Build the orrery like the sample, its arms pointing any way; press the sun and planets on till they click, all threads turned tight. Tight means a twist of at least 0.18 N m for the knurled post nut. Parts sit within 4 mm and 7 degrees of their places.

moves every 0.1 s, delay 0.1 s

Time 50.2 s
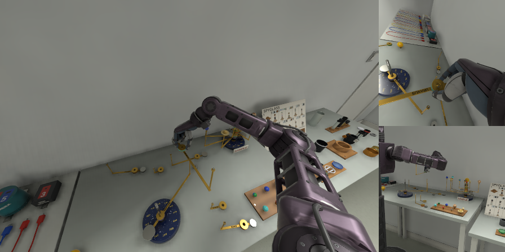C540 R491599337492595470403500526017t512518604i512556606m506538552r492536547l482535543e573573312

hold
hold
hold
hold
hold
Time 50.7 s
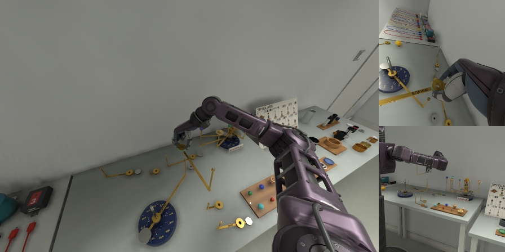C540 R491599337492595470403500526017t512518604i512556606m506538552r492536547l482535543e573573313

hold
hold
R498494497500497500500
R496490493500494500500t503518496e498492503
R491487484500490500500e496486505
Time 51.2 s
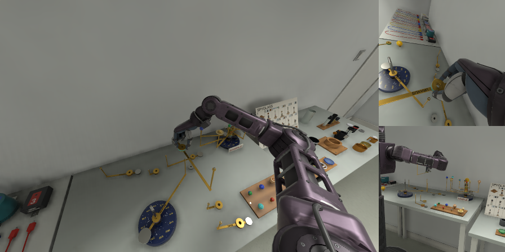C540 R490597336493595469402500522017t512518604i512556606m506538552r492536547l482535543e572572313

R486487474500486500500e495483506
R481489464500483500500e489487508
R478493459500482500500e485489509
R475497455500481500500e483495509
R474499453500481500500e478498510
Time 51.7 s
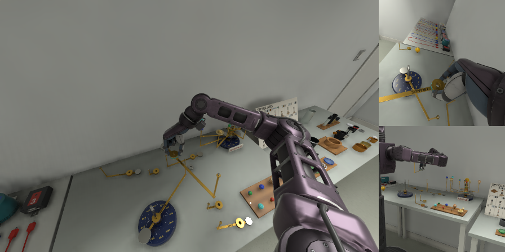C540 R483593322500595469400500498017t514518605i512556606m506538552r492536547l482535543e568567316

R474501452500481500500t500518496
R475502452500482500500
R476504454500482500500
R477508457500481500500
R480514463500481500500e469501507
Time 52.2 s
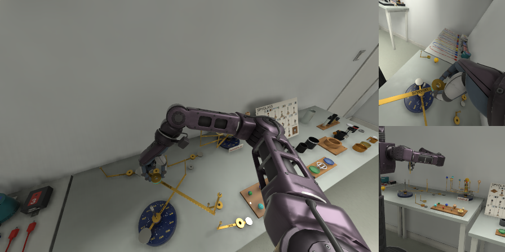C540 R470595297511595471407500463017t512518605i512556606m506538552r492536547l482535543e551568322

R484521470499482500500e473501505
R490531482500483500500
R495538491500485500500
R499534498500491500500
R500523499
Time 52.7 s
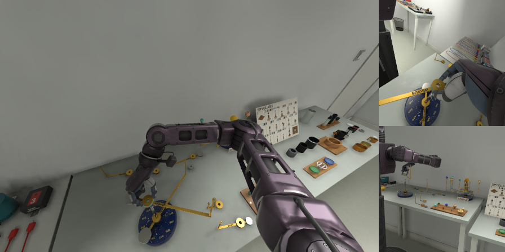C540 R466609289519595475420500440017t512518605i512556606m506538552r492536547l482535543e541573323

R500511499
hold
R499500499
hold
hold
R499503499
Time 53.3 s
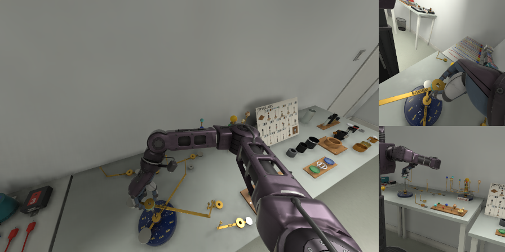C540 R466612289518595475420500440017t512518605i512556606m506538552r492536547l482535543e541575322

R499506499
R500507499
R500506499
R500509499
R499514499
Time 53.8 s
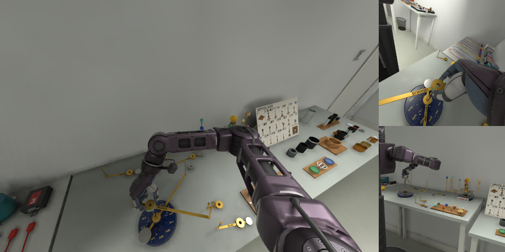C540 R467616290518595475420500440017t512518605i512556606m506538552r492536547l482535543e541577322

R499522499
R499530499
R499535499
R499537499
R499537499e499515494
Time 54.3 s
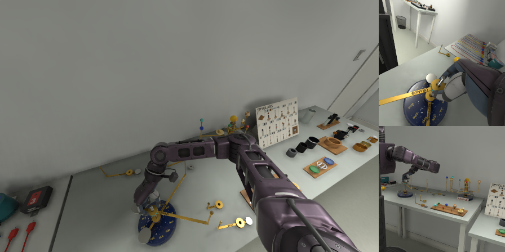C540 R466630290519595475420500440017t513517605i512555606m506538552r492536547l482535543e541585319

R499534499
R499526499
R499517499
R499508499
hold
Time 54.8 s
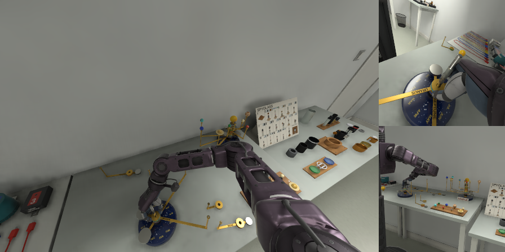C540 R466642289519595475420500440017t513517605i512555606m506538552r492536547l482535543e540590317

hold
hold
Rt501510498i502491498
Rt500501500i500500501
Rt500498500i500502500
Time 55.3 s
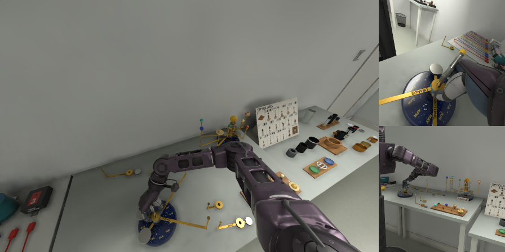C540 R466642289518595475420500440018t513516605i513556606m506538552r492536547l482535543e540590317

Rt500496500i500504500
R500500499500499500500t500491500i500512499m500499502r500500501l500500501
Rt500484499i500519499m500499505r500497503l500499503
Rt500490499i500515499r500499505
Rt500496500m500500505r500499503l500498504
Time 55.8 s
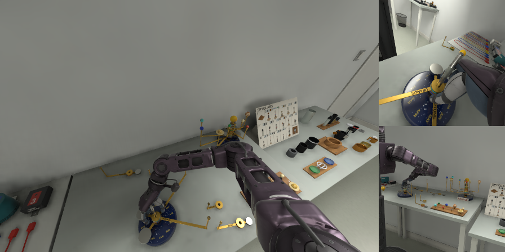C540 R466642289519595475420500440040t512503604i513573605m506537556r492534550l482534545e540590317

Ri500502500m499500505r500500502l500500503
Rt500501500m499500505r500500502
Rl500500501
Rr500500502l500500501
R499495499r500500503l501499502
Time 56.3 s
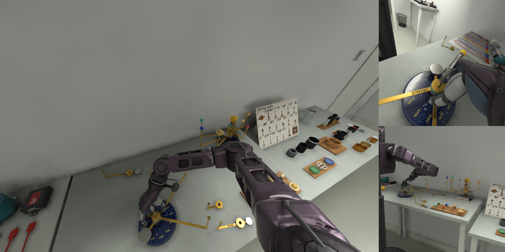C540 R467642289519595475420500440040t513503604i513575605m505537562r492534553l481534549e540590317

R499488499500501500500
R499480500500505500500
R500475500500511500500
R499473504500516500500
R498476509500518500500
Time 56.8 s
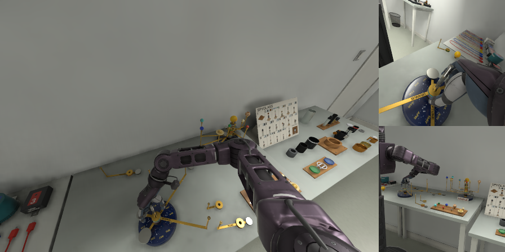C540 R466633290515595473413500450040t513503604i513575605m505537562r492534556l482533550e544586319

R497482515499519499500
R495487520499520499500
R494491525499520500500
R493494529500520500500e509491501
R493497532500519500500
